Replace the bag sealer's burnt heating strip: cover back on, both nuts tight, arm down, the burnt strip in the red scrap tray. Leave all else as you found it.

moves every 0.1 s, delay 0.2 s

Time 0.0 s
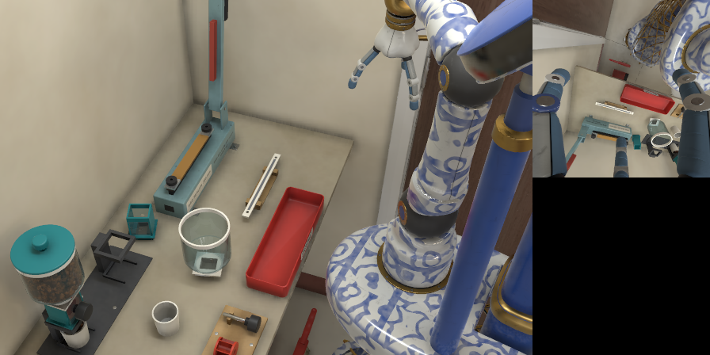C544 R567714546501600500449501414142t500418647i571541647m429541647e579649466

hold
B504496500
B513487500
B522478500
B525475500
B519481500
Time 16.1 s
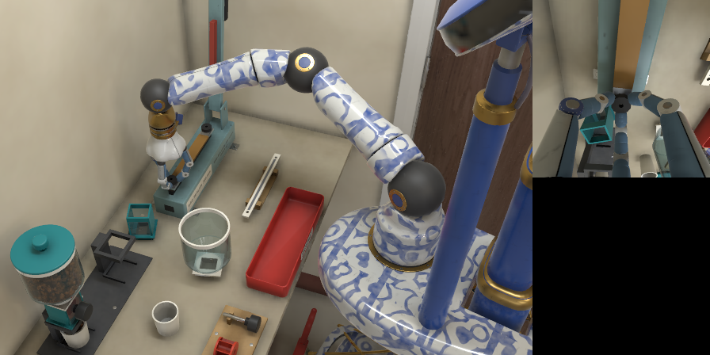C544 R441780541500600500580500440021t500481646i515510646m483509647e521703544

R500500500500498500500t500512495i486490492m516491492
Rt500510496i489491494m514493493
hold
Rt500508497i491493495m510494495
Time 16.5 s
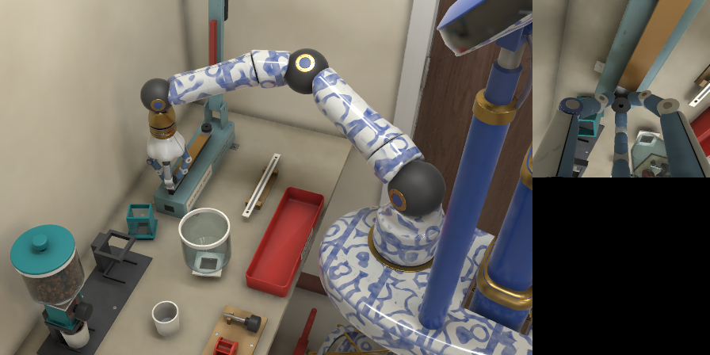C544 R441780541500600500591500458021t500481647i515510646m483509647e521705545

Rt500503499i497498499m503498499
R500500500500499500500t500499500i500501500m499500500
Ri501501500m499500500
R500500500500505500500t500498500m498501500
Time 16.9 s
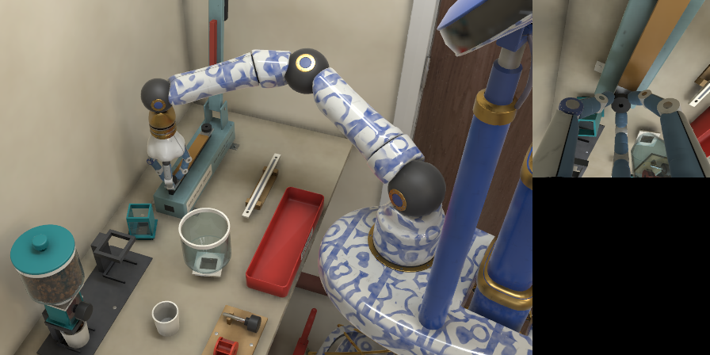C544 R441780541500600500591500458023t500481647i516510647m483510647e521705545

R500500500500525500500t500498500i502501500
R500500500500546499500t500495499i504503499m495503499
R501499500500557499500i505503499m496502499e499492495
R500499500501559500500t500497500i504502500
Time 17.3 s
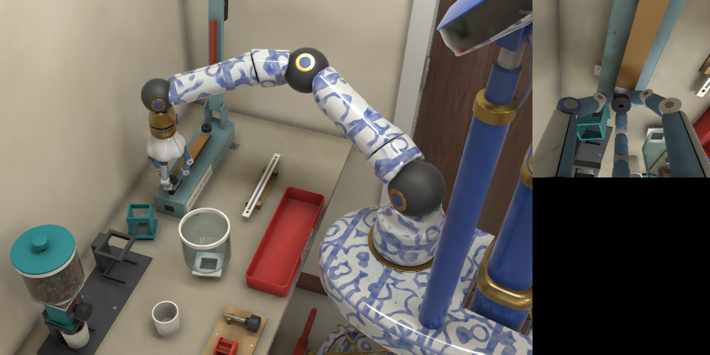C544 R441780541500600500577500436028t500478647i518511647m481511647e521704545

R500500500501559499500m499500500
R500500499500559499500e498492493
R500500500500558500500
R501499500500558500500
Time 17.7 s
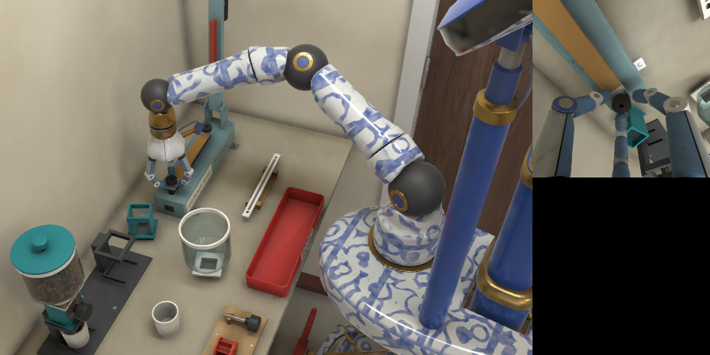C544 R441780541500600500499500400036t500474647i522513646m477513646e520700542

R500499500500559499500
R500500500500559499500e497494492
R500500500500558500500
R500499500500558500500
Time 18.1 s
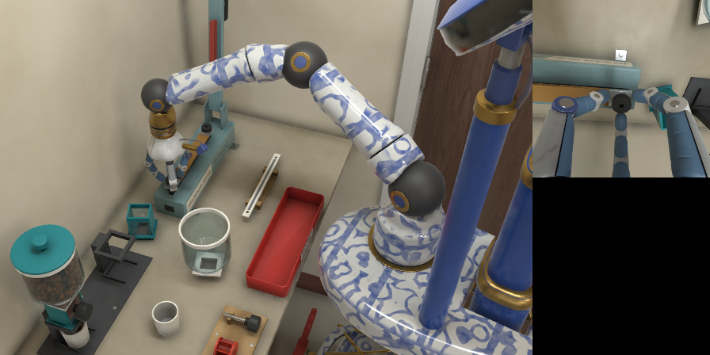C544 R441780541500600500422500437036t500474647i523513647m477513647e519696538

R500499500500559499500
R500500500500559499500
R500500500501558500500e497494491
R501499500501558500500
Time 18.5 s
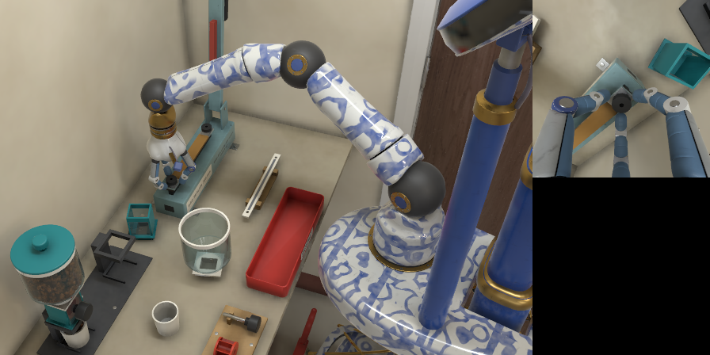C544 R441780541500600500402500521036t500474647i523513647m477513647e518692534

R501500500500559500500
R500499500500559500500
R500500500500558500500
R500500500500558500500
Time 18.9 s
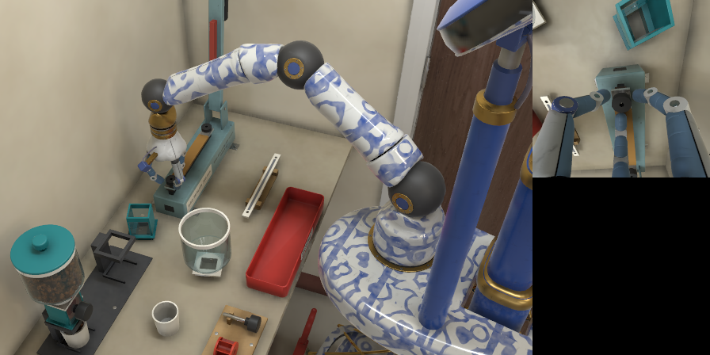C544 R441780541500600500454500589036t500474647i523513647m477513647e516689529

R500500500500558500500e496496490
R500499500500558500500
R500499500500559500500
R500499500500559499500
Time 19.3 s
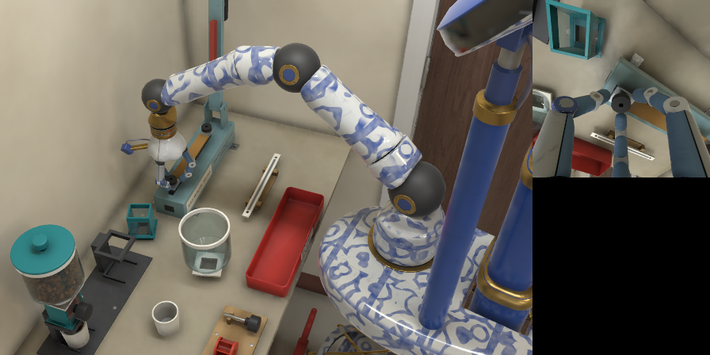C544 R441780541500600500539500592036t500474647i523513647m477513647e514687524

R500500500500558499500e495499489
R500500500500554500500
R501500500500534500500
R500500500500512500500
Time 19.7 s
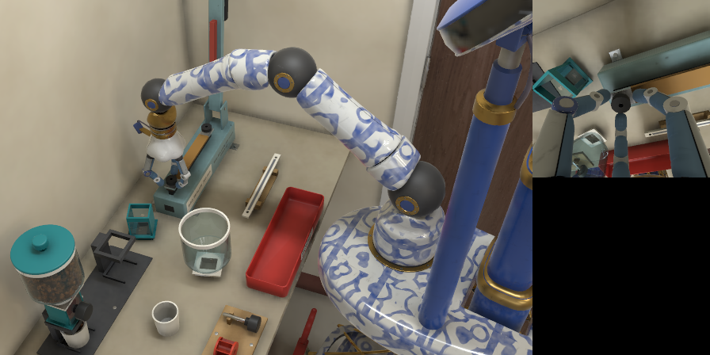C544 R441780541500600500596500528036t500474647i523513647m477513647e512686518

hold
hold
Rt500503500i498498500m503499500
R500499499t500506500i496497500m505498500
hold
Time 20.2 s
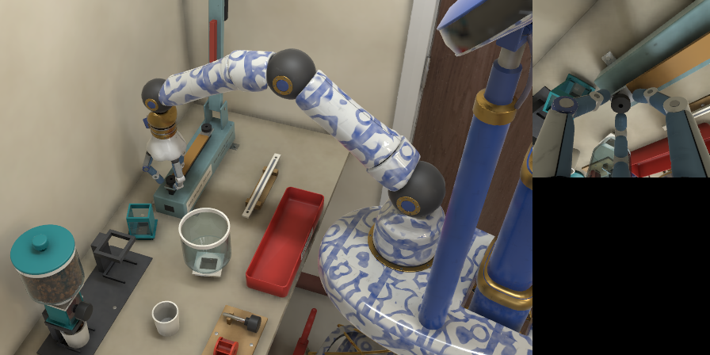C544 R441780541500600500600500508036t500474647i523513647m477513647e511686517

Rt500506500i495498500m504498500
R501500500t500506500i495498500m504497500
R501500500500496500500t500500499i495498500m504497500
R501500500500476500500t500504498i497498498m503498498
